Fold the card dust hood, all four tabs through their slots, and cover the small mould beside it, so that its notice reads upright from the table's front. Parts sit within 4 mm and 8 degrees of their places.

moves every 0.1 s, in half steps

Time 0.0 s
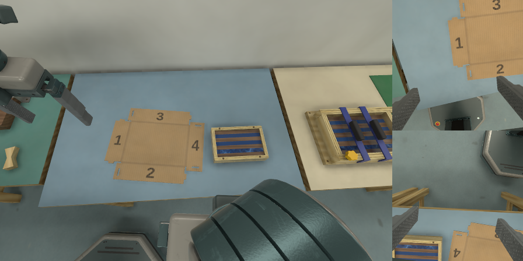C565 R514594243500600500400500504128e550527166 L425597302500600500600500496128e344541275

R498498497 L498498497
B504500500
B515501500
B528502500
B537503500
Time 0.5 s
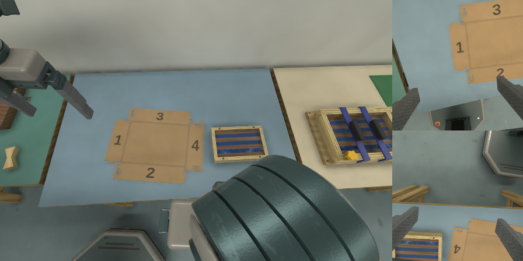C565 R514594250500600500400500504128e550526172 L425596308500600500600500496128e345541280

B539503500
R497498502 L497500502 B534502500
B521501500
hold
hold
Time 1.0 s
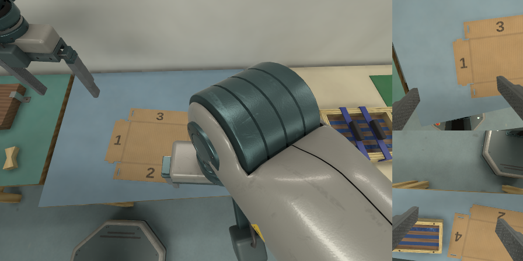C565 R514594263500600500400500504128e550527185 L424597322500600499600500496128e344541294

hold
hold
hold
hold
hold
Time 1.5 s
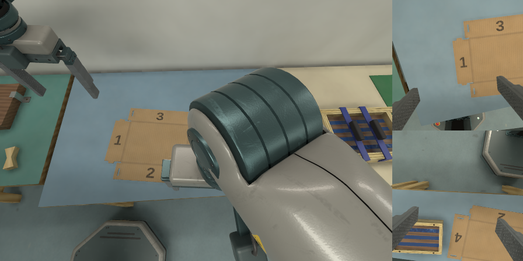C565 R514594263500600499400500504128e550526186 L424597322500600499600500496128e344541294

hold
hold
hold
hold
hold
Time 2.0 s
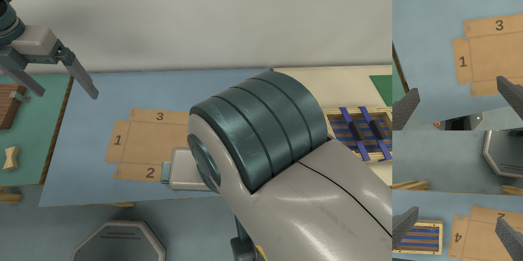C565 R514594262500600500400500504128e550527185 L424597321500600500600500496128e344541294

hold
R491502489499506506472 L499504496502500499462
R482508483498510511500 L500512493
R469518475497520521500 L501524494502502496500
R461524470494526528500 L504536495
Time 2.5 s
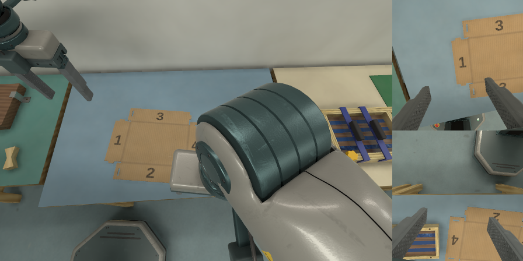C565 R511596260493600499401493511100e551530184 L425599321501600501600499495090e344542294

R453530468492530532500 L504542495501502494500
R450532468490532533500 L506546494502502496500
R448534472489532534500 L506548494504502495500
R448534475486534533500 L505548492504504495500
R447538477485532531500 L503550493
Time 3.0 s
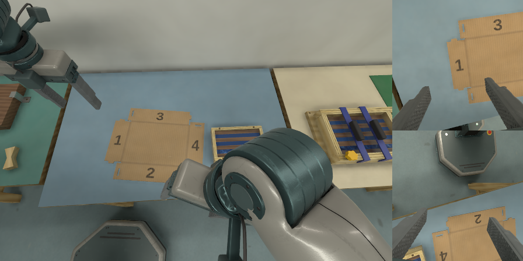C565 R501603255469595496410472534100e556544180 L426609320504600502600496493090e341548296

R446540480482534531500 L504552495501502494500
R444544484482532531500 L504554495501502494500e495532508
R443546489481534529500 L506556494
R442548495480534528500 L506556494502502496500
R443550501479534526500 L505558492
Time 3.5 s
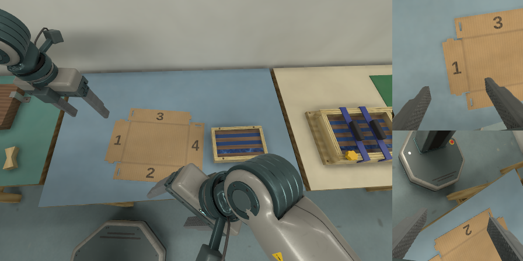C565 R490613253449586494429461558100e557549178 L427621319507600503599494492090e340554298

R442554507478534524500 L503560493501502497500
R441558512476534523500 L504562495
R438562519474536519500 L502566496
R438566526473536517500 L504566495501500497500
R439568535472536516500 L502568496e505540504
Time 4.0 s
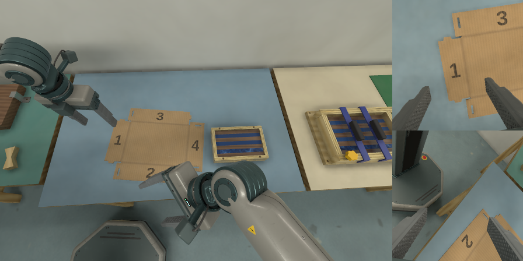C565 R478626257435576494451465580100e560560185 L429634319508600503599492492090e340563299

R439572542472536511500 L502568496e507536503
R437576550472536509500 L502570496499500498500
R436580556472538504500 L501570494
R436584563471538502500 L499570496498500501500
R436586570470540498500 L499572496498500501500
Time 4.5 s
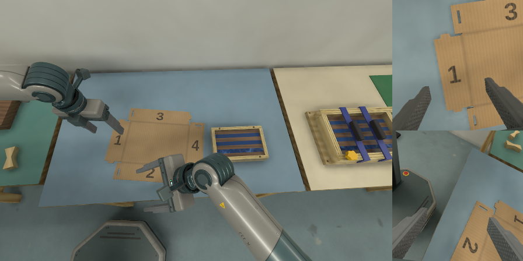C565 R466642268430571496476481595100e559593197 L429649318508600502599492492090e340571299

R438588577472538494500 L501570497497500502500
R441588582475538490500 L499570498497498502500
R444582579478536488500 L499562498
R453572574481532489500 L498554497498498501500
R463556560486526490500 L498542497498498501500
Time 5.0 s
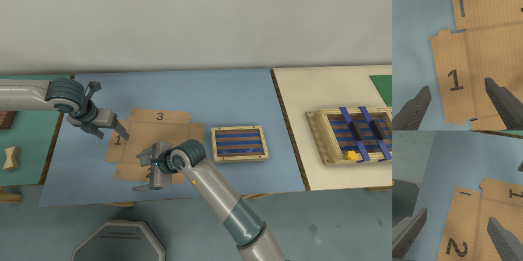C565 R455659285433574500500500600100e549617213 L430662318507600500600493493090e343580299

R474542544490518492500 L498530497
R485524524496512493500 L499518498
hold
hold
hold
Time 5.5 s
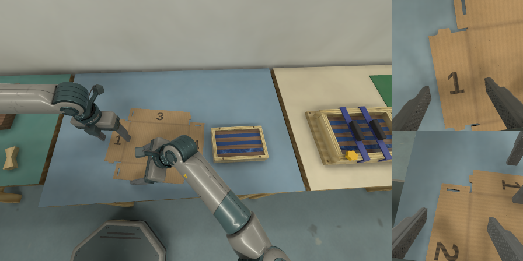C565 R453664289436577502507503600100e545622218 L430666318506600500600494493090e344583299

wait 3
R498498497 L495496496
hold
hold
R496496498 L498496497
hold
hold
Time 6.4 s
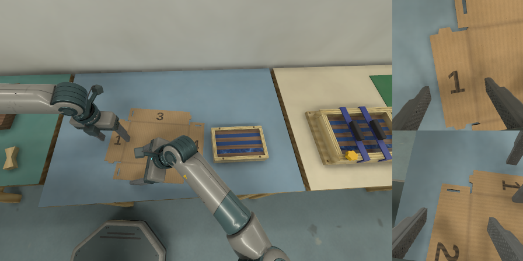C565 R453664289436577503507503600100e545622218 L429665318506600500600494493090e343583299

hold
R501516497 L503514498501502502500e518506498
R501532497 L507530496e522512497
R501544497 L509538496
R499540498 L511530498500500500500
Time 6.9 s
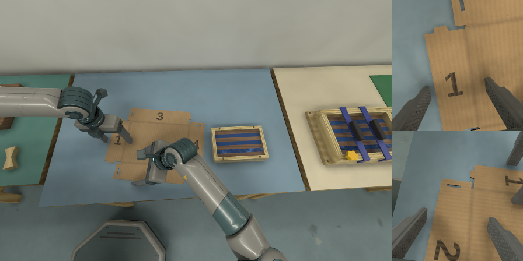C565 R453669289436577502507503600100e544623217 L431670317505600500600495493090e345584299

R498528497 L515516497
R498522497 L519506497
R498522497497500499500 L516496499
L512488500
L512474500
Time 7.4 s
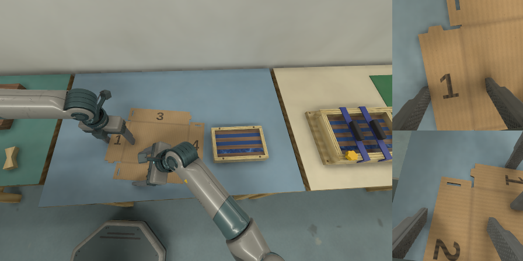C565 R453669289435576506507499600099e545624216 L432670317504600500600496493091e349585298

L513460498
L521452499
L524452496
L511470498
L492496498
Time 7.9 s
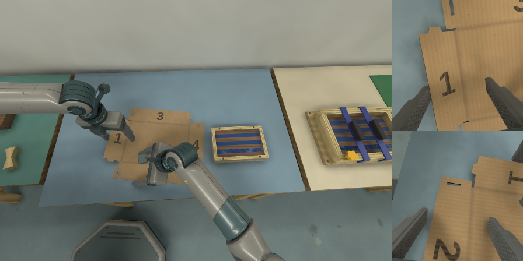C565 R453669289435576506507498600099e545624215 L434663317504600500600496493091e350581298

L477524498
L474542500499500498500
L481542500
L494534502e503516498
L509514499
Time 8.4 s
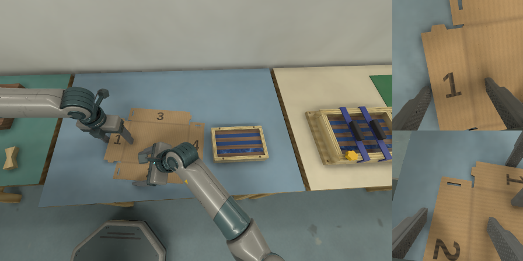C565 R453669289435576506507498600099e545624215 L431670317505600499600495493090e347585298

L518498498
L521478499
L521464499
L528454499
L536450496
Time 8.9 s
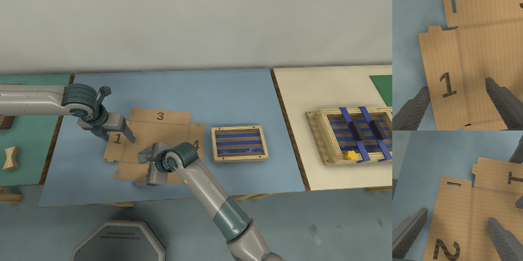C565 R453669289435576506507498600099e545623215 L434665317504600499600496493092e350583298

L546450497
L553454497
L554466496
L553474497
L541482497
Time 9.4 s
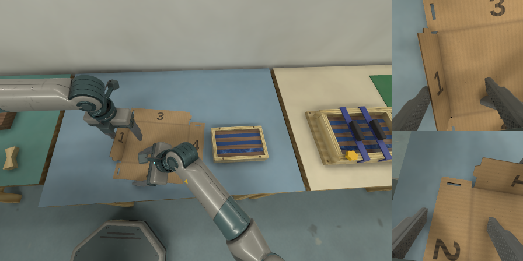C565 R453669289435576506507498600099e545623215 L444657316504600499600496493090e359579297

L531488499
L518492498
hold
hold
hold
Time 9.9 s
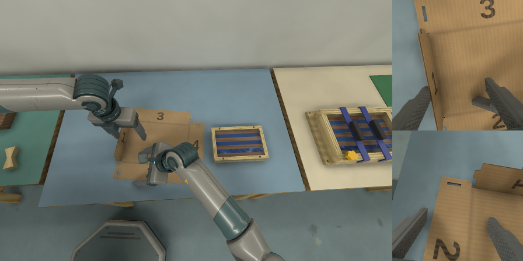C565 R453669289435576506507498600099e545623215 L447656316505600499600495493090e362579296

hold
L495508508516500499494e497486502
L491518515532500501466e492480503
L479530523544500502500
L470536524549498502472
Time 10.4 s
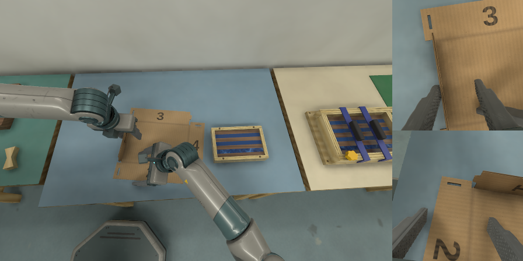C565 R453669289435576506507498600099e545623215 L445659318504599516600497492042e361576296

L463540524550498500500
L463540524549498499483
L465538523548500500500
L468538524546500501500
L477534520539500501500
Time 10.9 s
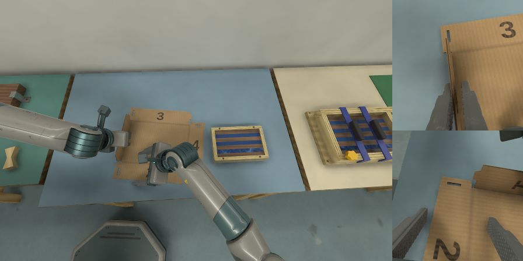C565 R453669289435576506507498600099e545623215 L439667323504587549600500492013e357575297

L488522515529500500486
hold
R497516495
R496500498496500498500 L497500502504500502500
R496486498505500497500 L498494501505500504500e517488496
